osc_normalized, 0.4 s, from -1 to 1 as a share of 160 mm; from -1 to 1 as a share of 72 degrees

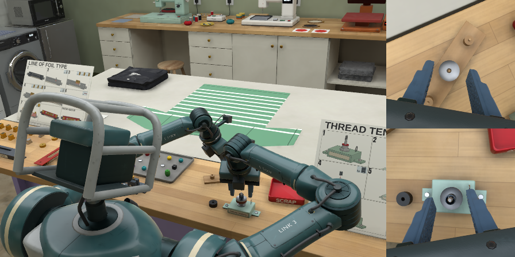R 487 -128 72, 37 11 -92, 25 -97 -1, 42. L 641 -21 65, 36 -27 -89, -60 -80 0, 45. Base. Camera -444 -488 764, 79 43 -43, 46 -89 -6

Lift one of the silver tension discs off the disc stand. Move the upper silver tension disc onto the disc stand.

[0.005, -0.001, -0.120, 0.000, 0.000, 0.000, 0.23, -0.003, -0.008, -0.154, 0.000, 0.000, 0.000, 0.27, 0.000, 0.000, 0.000]
